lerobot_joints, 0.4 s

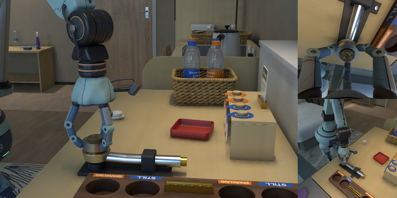R joints 17 24 99 4 46 72, 464 -150 872, 1 -1 -100, -3 -100 1, 51, tips 0 -34 146, 28 17 146, -29 17 146. Torso joints 201. Base. Camera 857 -861 1179, -34 91 -25, 94 35 -1
{"j1.pos": 17.2, "j2.pos": 24.4, "j3.pos": 98.8, "j4.pos": 3.7, "j5.pos": 46.3, "j6.pos": 72.4, "grip.pos": 36, "thumb_x.pos": 0.0, "thumb_y.pos": -33.6, "thumb_z.pos": 145.7, "index_x.pos": 27.9, "index_y.pos": 17.1, "index_z.pos": 145.6, "middle_x.pos": -29.0, "middle_y.pos": 17.5, "middle_z.pos": 145.9, "t1.pos": 201.1, "forward.pos": 0.0, "left.pos": 0.0, "turn_left.pos": 0.0}

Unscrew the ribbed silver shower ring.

{"j1.pos": 17.5, "j2.pos": 24.4, "j3.pos": 98.7, "j4.pos": 4.0, "j5.pos": 46.8, "j6.pos": 17.3, "grip.pos": 26, "thumb_x.pos": 0.0, "thumb_y.pos": 5.9, "thumb_z.pos": 123.5, "index_x.pos": -16.2, "index_y.pos": -9.9, "index_z.pos": 111.3, "middle_x.pos": 16.0, "middle_y.pos": -8.8, "middle_z.pos": 111.8, "t1.pos": 201.1, "forward.pos": -0.2, "left.pos": -0.1, "turn_left.pos": 0.0}
